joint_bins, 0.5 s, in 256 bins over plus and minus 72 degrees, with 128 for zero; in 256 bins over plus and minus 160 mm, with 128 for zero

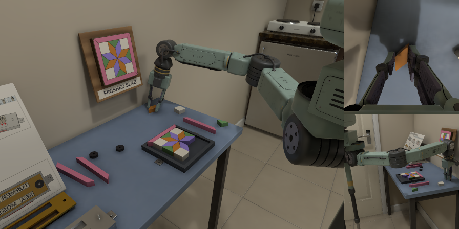R joints 40 94 -86 74 -80 83 82, 862 17 26, 10 21 -97, -73 -65 -21, 25. Torso joints 549. Base. Camera 71 487 486, 71 -51 -48, -58 -82 2

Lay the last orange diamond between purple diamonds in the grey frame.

127 128 128 121 128 129 122 41 128 128 128 128
